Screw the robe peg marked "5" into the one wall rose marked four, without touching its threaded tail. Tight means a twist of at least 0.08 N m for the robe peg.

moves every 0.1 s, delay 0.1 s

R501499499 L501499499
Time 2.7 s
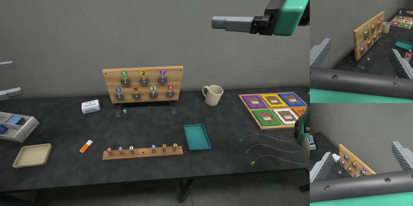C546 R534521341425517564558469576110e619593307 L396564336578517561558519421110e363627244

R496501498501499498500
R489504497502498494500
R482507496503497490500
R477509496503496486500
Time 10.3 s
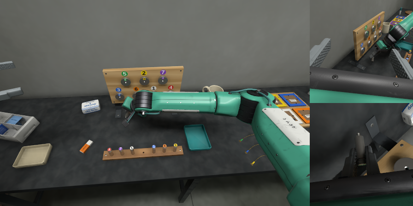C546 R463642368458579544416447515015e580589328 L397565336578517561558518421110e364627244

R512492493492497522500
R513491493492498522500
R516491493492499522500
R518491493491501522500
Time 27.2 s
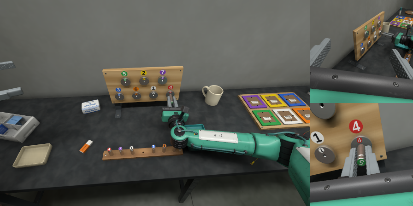C546 R515625377492500600598520508015e610613302 L396565336578517561558518421110e363627245

R501500499496501556500e495525481
R501500499496501555500
R500500499496500556500
R500500499496500555500e490523479
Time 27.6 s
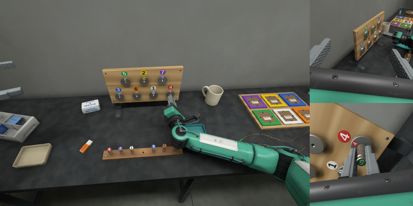C546 R515625377492500600551586504015e608623293 L396564336578517561558518421110e363627245

R500500499496501555500
R500500499496501556500e487523478
R500500499496500552500
R501500499498500533500
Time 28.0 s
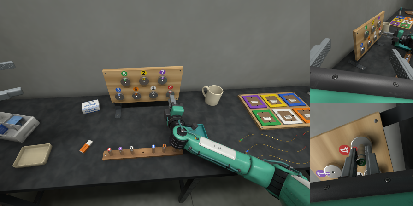C546 R515625377492500600473596498015e604633284 L396564336578517561558518421110e363627245

R501500499499500513500
hold
hold
R500500499501500477511
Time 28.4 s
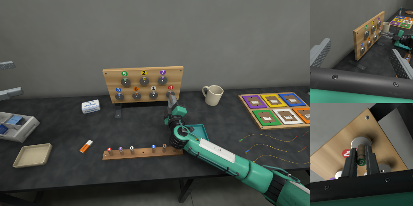C546 R516625377492500600454589497015e602637279 L396565336578517561558518421110e363627245

R500500499503500454500e511480523
R501499499504500444500
R502498500504500444500
R501498499504500445500e509475524
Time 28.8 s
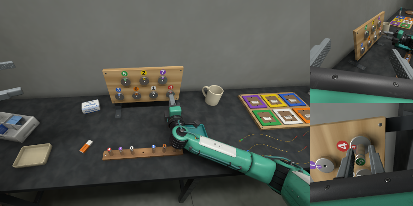C546 R515625377492500600516599501026e606630286 L396564336578517561558518421110e363627244

R500498499504500445500
R501499499504500445500
R501499499503500444500e504474523
R501499500504500444500
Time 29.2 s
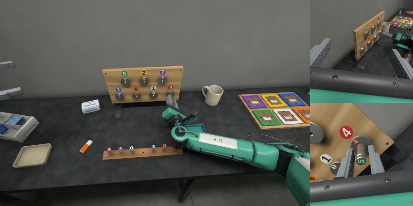C546 R515625377492500600583556507026e609620295 L396564336578517561558518421110e363627244

R501499500504500444500
R501499499504500444500e500475520
R501498499503500444500
R501499499503500444500
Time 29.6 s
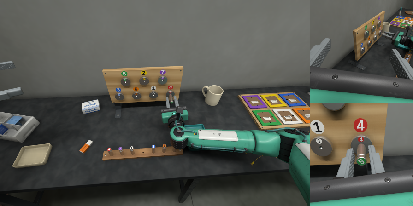C546 R515625377492499600597476508026e610610304 L396564336578517561558518421110e363627244

R500499499504500444500e495473520
R500499499504500445500
R501499500504500445500
R500499499503500445500e492471519
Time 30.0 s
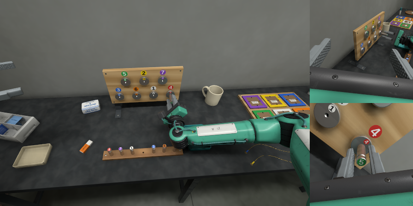C546 R515625377492500600548412503026e608598312 L396565336578517561558518421110e363627244

R500498499503501453474
R501498499501500490500
R501499499498500532500
R501499499496500552500e507526484
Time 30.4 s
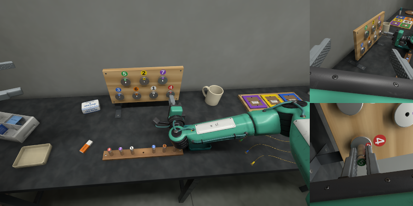C546 R515625376492500600512401501015e606590317 L396565336578517561558518421110e364627244

R502499499496500557500
R501499499496500557500
R501500499496500556500e504526482
R501500499496500557500
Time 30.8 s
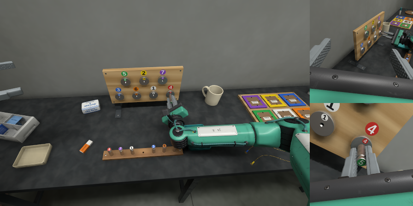C546 R515625377492500600581441506015e609602310 L396564336578517561558518421110e363627245

R501500499496500556500
R501500499497500555500e499525481
R501500499497500555500
R501500499496500555500
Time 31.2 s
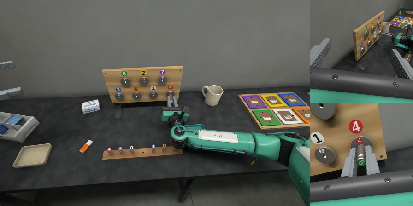C546 R515625377492500600598520508015e610613302 L396564336578517561558519421110e363627245

R501500499496501556500e495525480
R501501499496501556500
R500501499496500556500
R500501499496500556500e490525478
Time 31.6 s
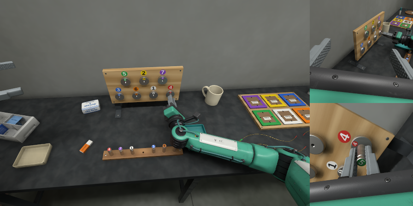C546 R515625377492500600552586504015e608623293 L396565336578517561558518421110e363627245

R500500499496501556500
R500500499496501556500e487523478
R500500499496500552500
R500500499498500533500
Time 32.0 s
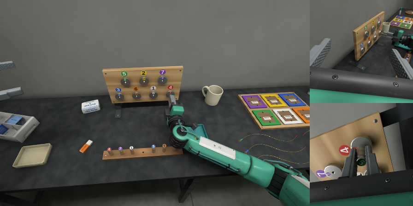C546 R515625377492500600473596498015e604633284 L396564336578517561558518421110e363627245

hold
hold
R500500499500500500500
R500500499500500496510
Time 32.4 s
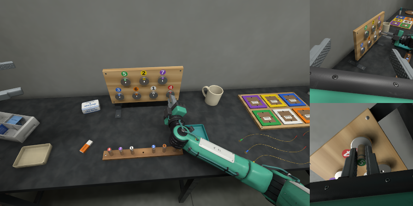C546 R515625377492500600454589497015e602637280 L396565336578517561558518421110e363627245

R500500499501500477500
R500499499503500457500e511481521
R501498499504500447500
R502498499504500444500
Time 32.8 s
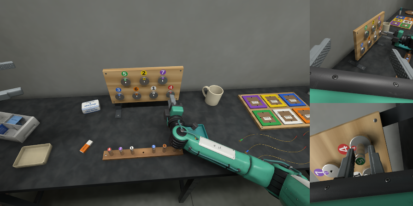C546 R515625377492500600495600500025e604633284 L396565336578517561558518421110e363627245

R502499499504500445500e509475524
R501499500504500444500
R501499500504500444500
R501499499503500445500e504475522
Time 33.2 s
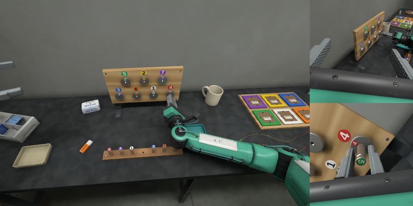C546 R515625377492499600570571506025e608623294 L396565336578517561558518421110e363627244

R501498499503500445500
R500498499504500445500
R500499499504500444500e500475521
R501499500504500445500
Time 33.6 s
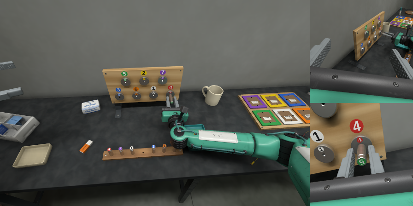C546 R515625377492500600600497508025e610612302 L396565336578517561558518421110e363627244

R501499500504500444500
R501499499503500444500e496473519
R501499499503500445500
R500499499504500445500e492471520
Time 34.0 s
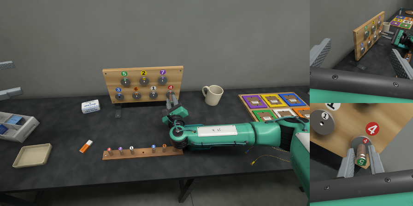C546 R515625377492500600565424505025e609601310 L396564336578517561558518421110e363627244

R500499499504500444500
R501498499503501451475
R501499499500501491500
R501500499498500532500
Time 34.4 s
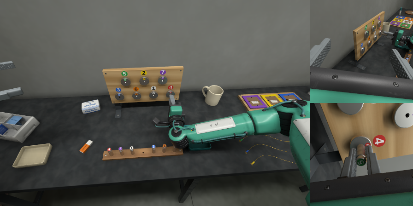C546 R516625377492500600503400500017e606590318 L396565336578517561558518421110e363627244

R501499499497500552500e508525484
R501499499496500555500
R501499499496500556500
R501499499497500557500
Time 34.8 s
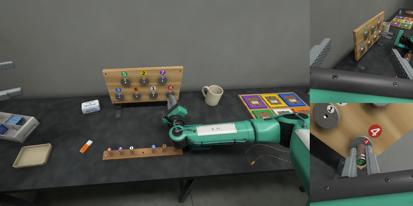C546 R515625377492500600567426505015e608599312 L396565336578517561558518421110e363627244

R501499499497500556500e502526482
R501499499497500556500
R501499499497500556500
R501500499497500556500e498524481
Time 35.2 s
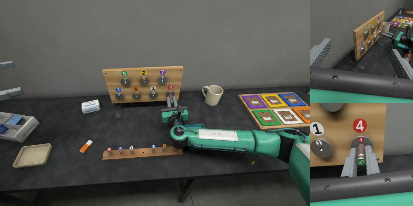C546 R515625377492500600600500508015e610610304 L396564336578517561558518421110e363627245

R501500499496500556500
R501500499496501555500
R501500499496501556500e493525480
R501500499496500556500
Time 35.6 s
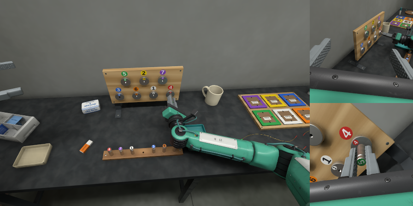C546 R515625377492500600568573506015e609621295 L396565336578517561558518421110e363627245

R501500499496501555500
R501500499496501555500e488524478
R501500499496501556500
R501500499496501553500e486521478
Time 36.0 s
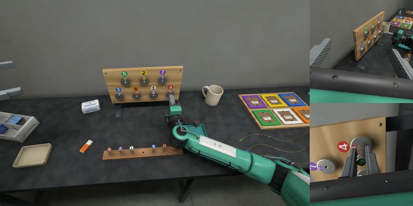C546 R515625377492500600492600500015e605631286 L396564336578517561558518421110e363627245

R501500499498500533500
hold
hold
hold
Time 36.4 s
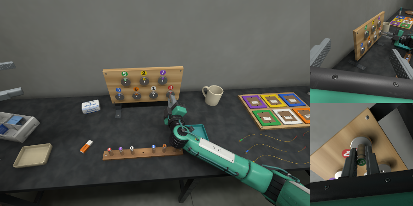C546 R515625377492500600454589497015e602637280 L396565336578517561558518421110e364627245

R501500499501501477511
R501500499503501454500e511481522
R501500499504500444500
R501498500504500443500
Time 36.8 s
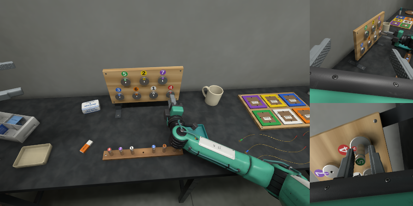C546 R515625377493500600484599499026e604633284 L396565336578517561558518421110e364627245

R500498499504500444500e509475525
R501498499504500445500
R501499499503500444500
R501499499503500444500e505475522
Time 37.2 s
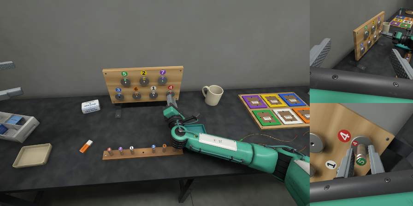C546 R515625377493499600562578505026e608623294 L396565336578517561558518421110e363627245

R501499499504500444500
R501499500504500445500
R501499499503500444500e500473521
R501498499503500445500
